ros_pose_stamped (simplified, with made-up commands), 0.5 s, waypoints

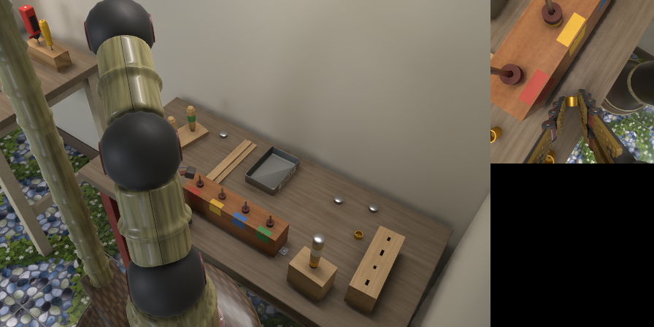R 272 358 826, 18 -18 -97, -66 -75 1, 22. Camera -124 -368 1871, 46 53 -72, 76 -65 1
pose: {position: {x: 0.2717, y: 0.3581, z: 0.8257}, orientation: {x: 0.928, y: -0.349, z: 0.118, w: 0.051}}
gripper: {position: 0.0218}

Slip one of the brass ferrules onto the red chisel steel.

pose: {position: {x: 0.2717, y: 0.3581, z: 0.8357}, orientation: {x: 0.924, y: -0.362, z: 0.120, w: 0.044}}
gripper: {position: 0.0000}
